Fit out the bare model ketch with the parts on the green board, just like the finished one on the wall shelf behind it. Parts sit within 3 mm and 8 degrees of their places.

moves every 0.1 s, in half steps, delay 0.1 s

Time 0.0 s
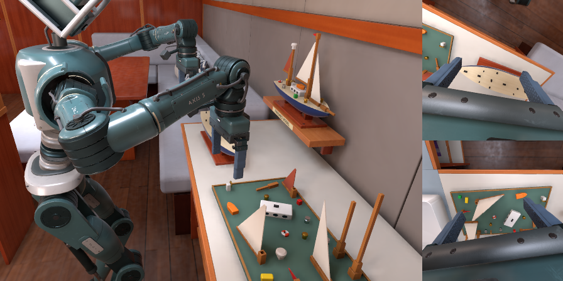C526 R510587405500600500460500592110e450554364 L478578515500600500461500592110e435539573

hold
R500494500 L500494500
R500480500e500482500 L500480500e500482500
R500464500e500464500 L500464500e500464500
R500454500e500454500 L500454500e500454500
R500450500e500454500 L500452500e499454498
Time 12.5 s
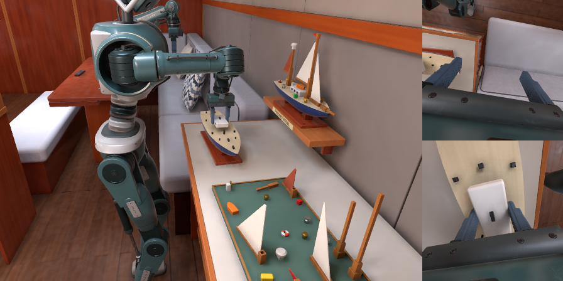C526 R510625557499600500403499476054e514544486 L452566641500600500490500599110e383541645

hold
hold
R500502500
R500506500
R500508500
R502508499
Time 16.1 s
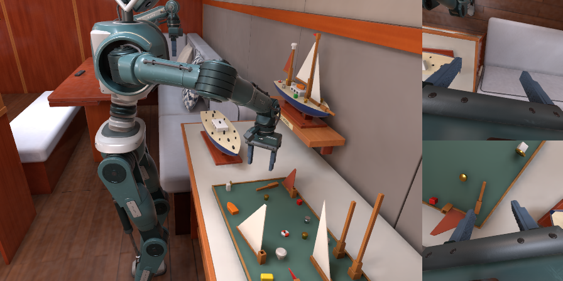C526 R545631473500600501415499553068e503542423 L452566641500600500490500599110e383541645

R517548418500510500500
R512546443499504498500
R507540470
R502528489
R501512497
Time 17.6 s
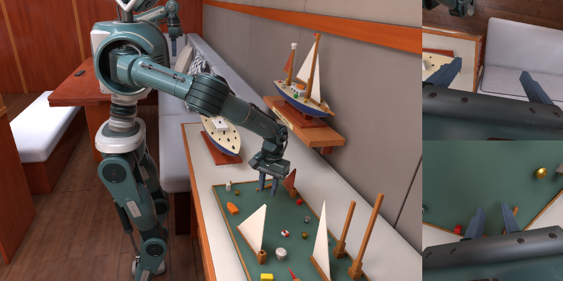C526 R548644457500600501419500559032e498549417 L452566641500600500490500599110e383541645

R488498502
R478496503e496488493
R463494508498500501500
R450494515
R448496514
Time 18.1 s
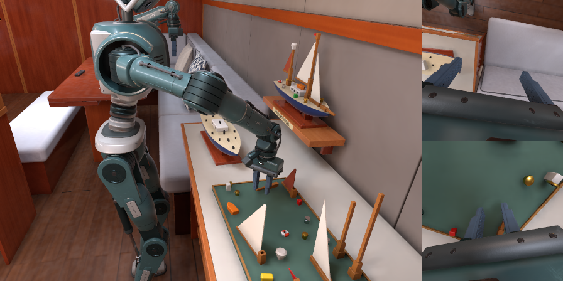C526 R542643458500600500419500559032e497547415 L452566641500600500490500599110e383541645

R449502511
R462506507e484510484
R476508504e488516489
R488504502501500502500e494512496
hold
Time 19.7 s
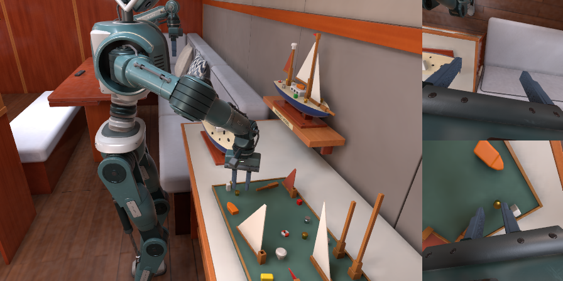C526 R526643461500600500401500516032e490548409 L452566641500600500490500599110e383541645

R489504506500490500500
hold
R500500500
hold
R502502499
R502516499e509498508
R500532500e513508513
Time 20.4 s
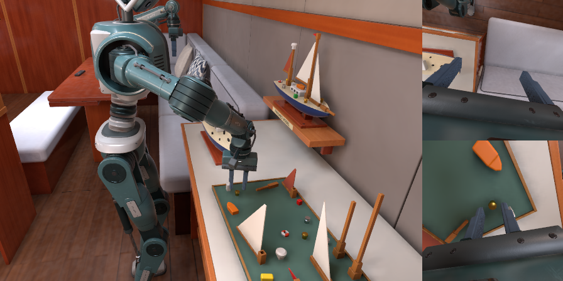C526 R524644462500600500401500510032e490548408 L452566641500600500490500599110e383541645

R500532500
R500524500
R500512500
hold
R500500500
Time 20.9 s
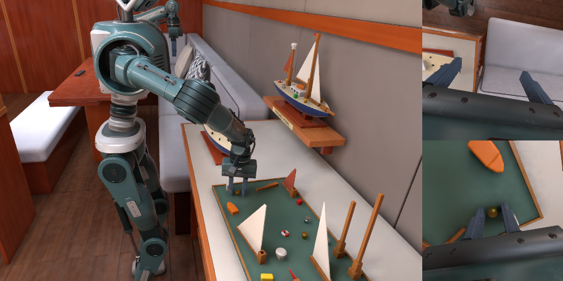C526 R524650462500600500401500510032e492550411 L452566641500600500490500599110e383541645

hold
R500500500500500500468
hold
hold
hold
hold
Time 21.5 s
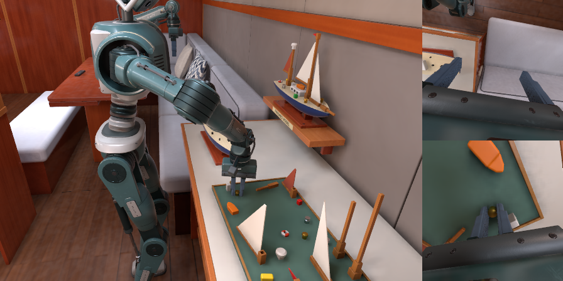C526 R524650462500600500401500510016e492550411 L452566641500600500490500599110e383541645

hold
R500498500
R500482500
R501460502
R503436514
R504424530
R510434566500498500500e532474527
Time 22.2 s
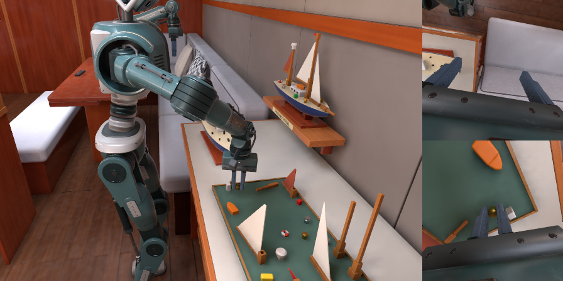C526 R524640464500600500401500510016e490546409 L452566641500600500490500599110e383541645

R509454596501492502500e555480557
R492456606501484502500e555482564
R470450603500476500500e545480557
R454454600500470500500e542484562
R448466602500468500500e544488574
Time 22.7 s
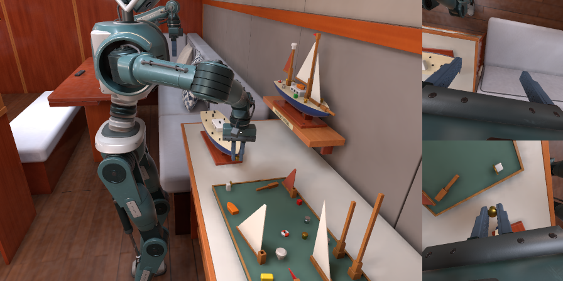C526 R523627486500600500400500499016e501541421 L452566642500600500490500599110e383541645

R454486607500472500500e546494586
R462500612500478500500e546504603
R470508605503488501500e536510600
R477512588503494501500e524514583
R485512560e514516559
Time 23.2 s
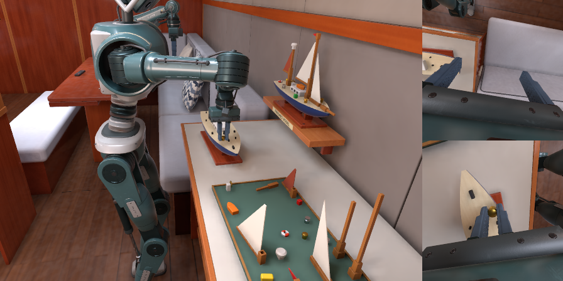C526 R511623518499600500403499476016e515541450 L452566642500600500490500599110e383541645

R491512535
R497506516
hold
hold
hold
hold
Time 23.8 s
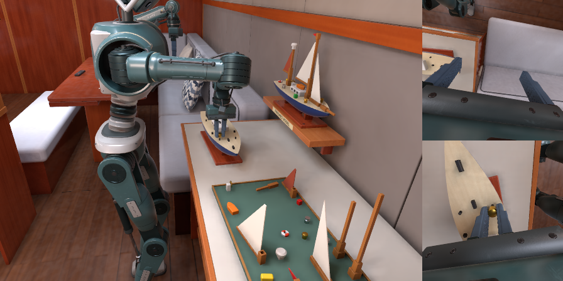C526 R509626525499600500403499475016e516543455 L452566641500600500490500599110e383541645

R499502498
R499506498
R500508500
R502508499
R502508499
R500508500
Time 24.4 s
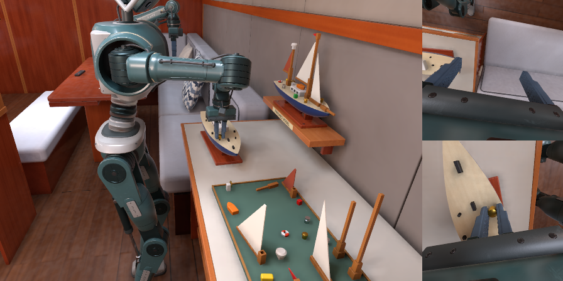C526 R509627524499600500403499475016e516544455 L452566641500600500490500599110e383541645

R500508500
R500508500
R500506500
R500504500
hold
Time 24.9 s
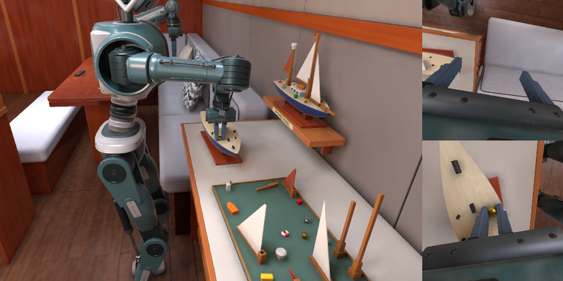C526 R509629524499600500403499475016e516545455 L452566641500600500490500599110e383541645

hold
R500502500500500500516
hold
hold
hold
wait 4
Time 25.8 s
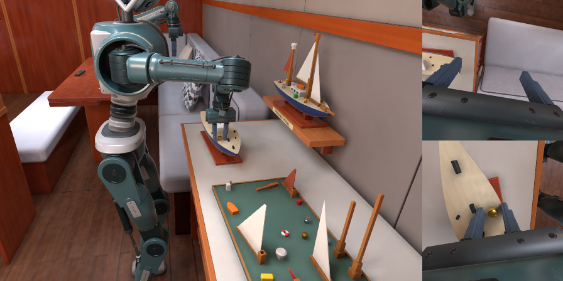C526 R509629524499600500403499475032e516545455 L452566641500600500490500599110e383541645

R500488500
R499470498500502500500
R504456486500514500500
R509448465500534500500
R514466442500554500500e484474442
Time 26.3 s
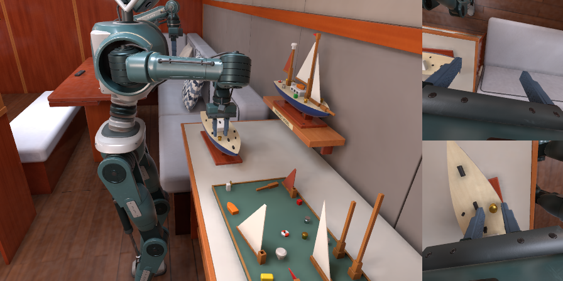C526 R510622522500600500401500483032e515542453 L452566642500600500490500599110e383541645

R518500428500566500500
R517520425500570500500
R513526426498572501500
R508524430498572501500
R503520435500572500500e471506440
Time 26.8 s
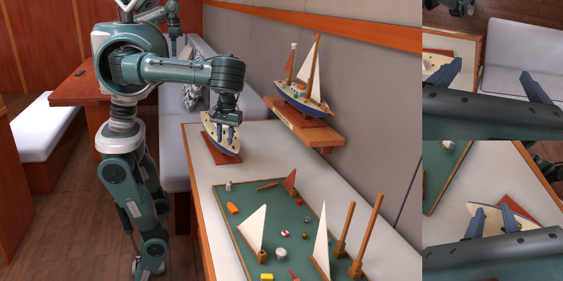C526 R514624503499600500411500545032e509541435 L452566641500600500490500599110e384541645

R500518439500572500500e469508447
R498518437500574500500e466510444
R500516439500572500500e466512448
R501514441500572500500e462508452
R501518441500572500500e462508456
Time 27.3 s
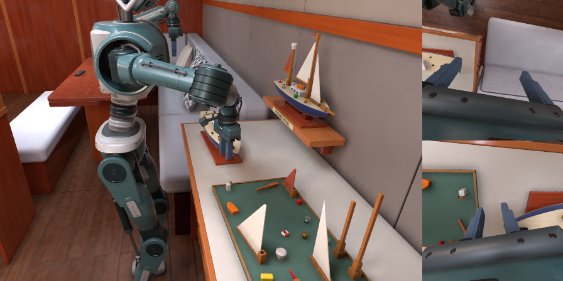C526 R514628486500600501460499592032e500544419 L452566641500600500490500599110e383541645

R503518440500574500500
R505518439500572500500
R507516439500572500500
R508518438498572501500
R509520434498572501500
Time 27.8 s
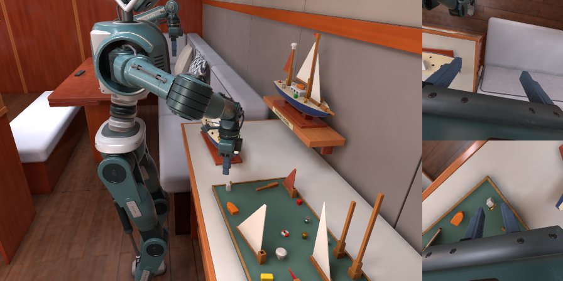C526 R515633469500600501528499596032e488547407 L452566641500600500490500599110e383541645

R510522429500572500500e459502472
R510524425500572500500
R512526424500568500500
R512528424500560500500
R510528435500544500500
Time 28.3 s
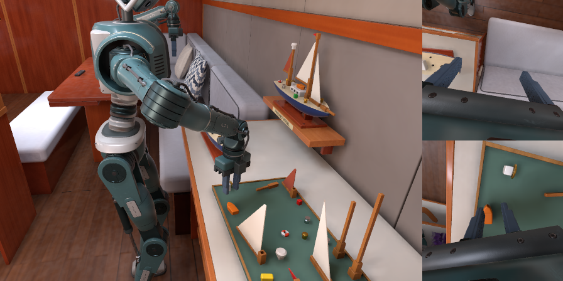C526 R518640449499600501581500558032e476548399 L452566641500600500490500599110e383541645

R506526456500526500500
R504520475500512500500
R503508490
hold
hold
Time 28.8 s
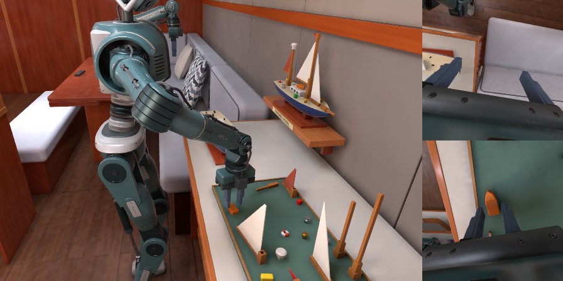C526 R519645441499600501591500542032e472549397 L452566641500600500490500599110e383541645

R498512501499500498506
R498524501
R500526500
R502518499
R500508500
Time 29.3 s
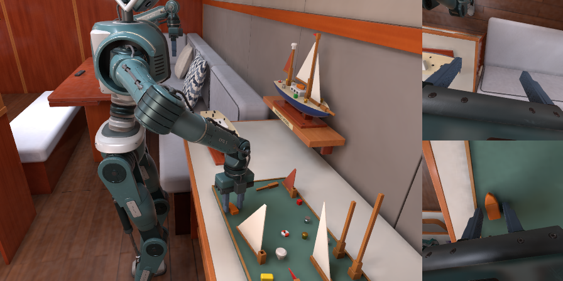C526 R519649441500600501591499542038e474551398 L452566641500600500490500599110e383541645

R500502500
hold
hold
R500500500500500500462
hold
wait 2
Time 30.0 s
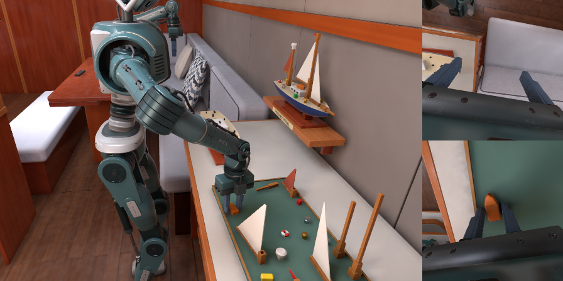C526 R519650441500600501591499542024e474551398 L452566641500600500490500599110e383541645

hold
hold
R500490500
R500470500500498500500
R500446513500488500500
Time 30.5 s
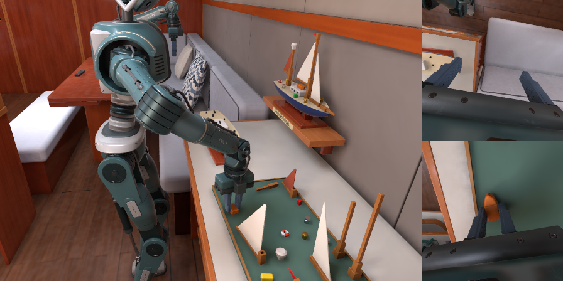C526 R519648441500600501590499543023e473551398 L452566641500600500490500599110e383541645

R500428532501474502500
R504428562499456503500e525480511
R507444595498438501500e559480531
R509460613500428500500
R506474612501426502500
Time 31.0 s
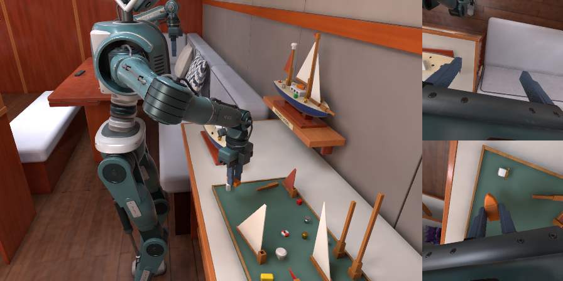C526 R520630460499600500561500579023e482546402 L452566641500600500490500599110e383541645

R502478605500426500500
R498480600502424499500
R496478594502424499500e561488562
R494478589500426500500e557482567
R492476589500424500500
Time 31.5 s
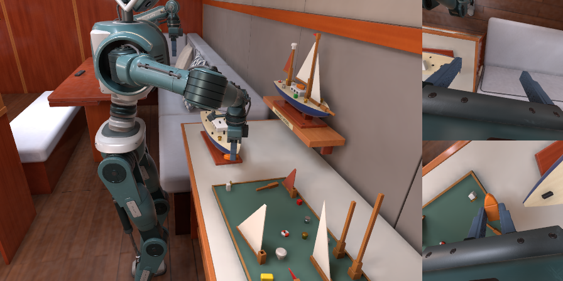C526 R520624487500600500494500600023e500543419 L452566641500600500490500599110e383540645

R489476586501424502500
R489478586500426500500
R489480586500426500500
R487480591502424499500e534486581
R487482591502424499500
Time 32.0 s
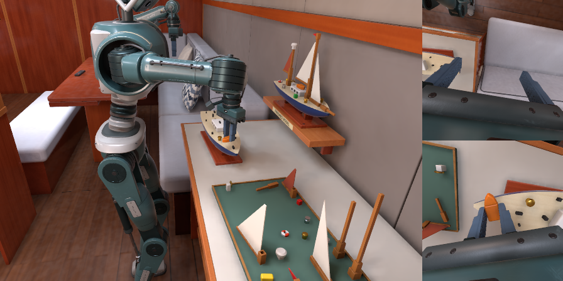C526 R517619508499600500435500576023e510542435 L452566641500600500490500599110e383541645

R486484596500424500500
R485486600500424500500
R481490606500426500500
R481492616500426500500
R481498616502432499500e498506613
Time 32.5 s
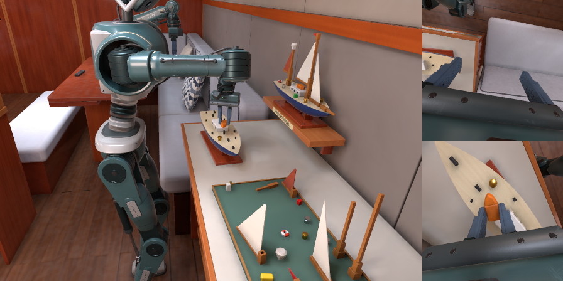C526 R513615536500600499401500514023e516541461 L452566641500600500490500599110e383541645

R483508605502446499500
R488518578502462499500
R493526542502480499500
R497524516502492499500
R501512504
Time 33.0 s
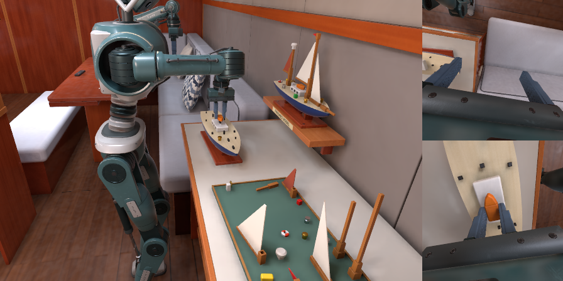C526 R510619557500600500403500476023e515545484 L452566642500600500490500599110e383541645

R500504500
hold
hold
R502502499
R502504499
R500508500
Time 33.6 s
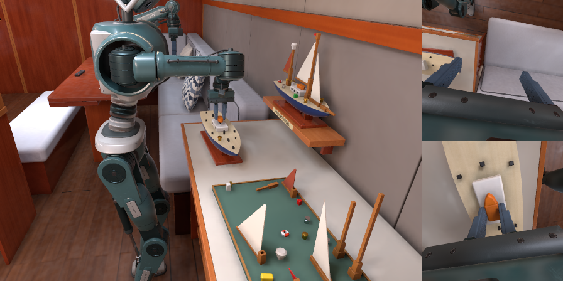C526 R510620557500600500403500476023e515546485 L452566641500600500490500599110e383541645

R500510500
R500510500
R500510500
R500508500
hold
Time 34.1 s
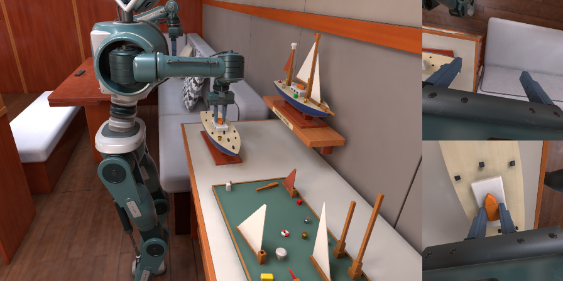C526 R510623557500600500403500476023e515548485 L452566641500600500490500599110e383541645

hold
R500500500500500500515
hold
hold
hold
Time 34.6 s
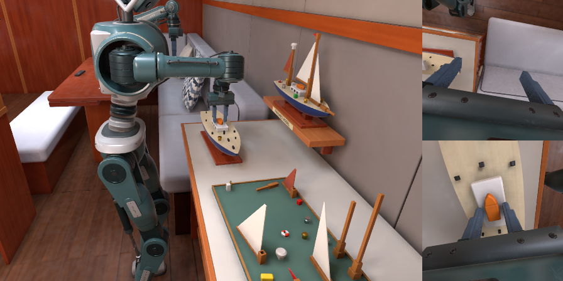C526 R510623557500600500403500476038e515548485 L452566641500600500490500599110e383541645

R499490498
R501472496
R506456475
R514452442e510462444
R522460410498504501500e510460412
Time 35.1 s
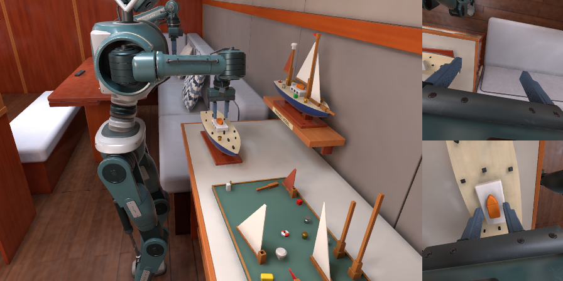C526 R511616553500600500403500476038e515545482 L452566642500600500490500599110e383541645

R529470387498506501500
R530480376501506502500
R532486371501506502500
R530494371498506501500e475488376
R530498371498508501500e464490381
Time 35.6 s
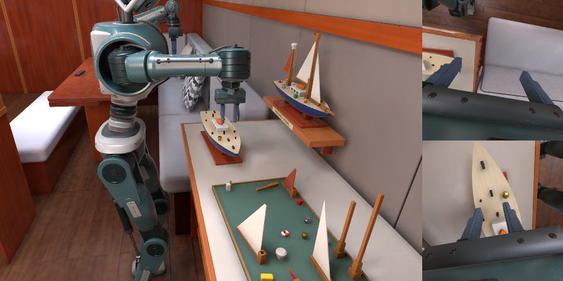C526 R519609518500600500402500482038e513537445 L452566641500600500490500599110e383541645

R532500371498508501500e455496386
R533504373498508501500e447502395 Le502504499
R535506372498508501500e439502400
R533506375500508500500e437508414
R535506374500510500500e433510421
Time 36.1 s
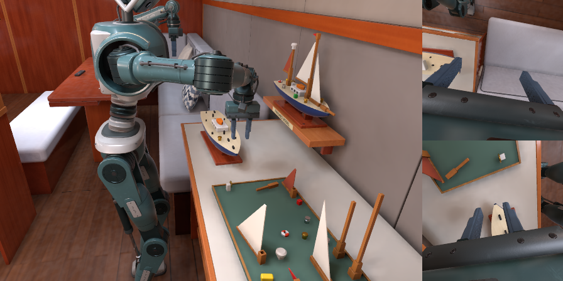C526 R527610486499600500401499489038e501537421 L452566641500600500490500599110e383541645

R533510375498510501500e435508433
R535512374498510501500e439512445
R537512373498510501500e445506455
R535516374500510500500
R536514376499510498500
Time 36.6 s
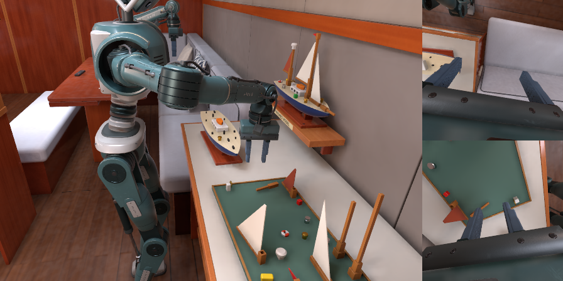C526 R537613452499600501400499498038e484540404 L452566641500600500490500599110e383541645

R536516376497508499500
R535516374498508501500
R533516375500508500500e487502494
R531518373499508498500
R526518373499508498500
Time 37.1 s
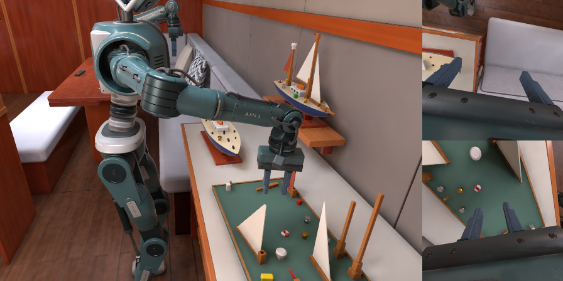C526 R546617417499600501400499506038e476543399 L452566641500600500490500599110e383541645

R519520371498506501500
R509522372497506499500
R496526377499504498500
R469534390500504500500
R436544410e464512483
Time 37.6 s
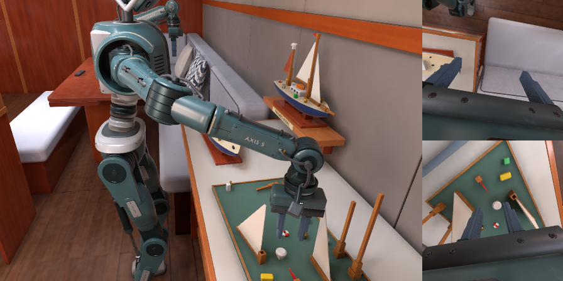C526 R547624382500600501401500512038e478547400 L452566641500600500490500599110e383541645

R427558436e461508479
R445574464
R471574482
R491556492
R499532498
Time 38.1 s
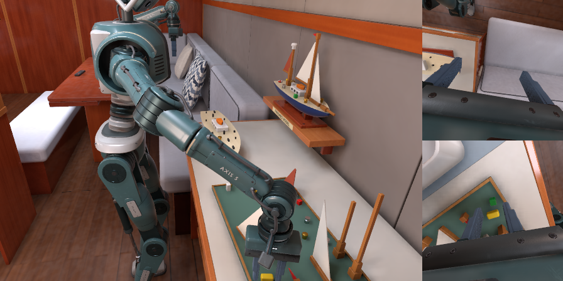C526 R533641369500600501401499513038e473552398 L452566641500600500490500599110e383541645

R501512502
hold
hold
R500514500499500498490
R498528501
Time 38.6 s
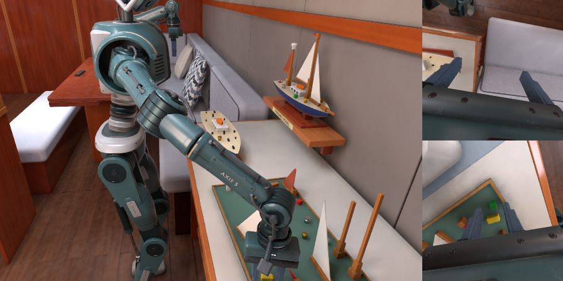C526 R534644369500600501401500513038e474554399 L452566641500600500490500599110e383541645

R499528503500500500500
R501520502
R500510500
hold
hold
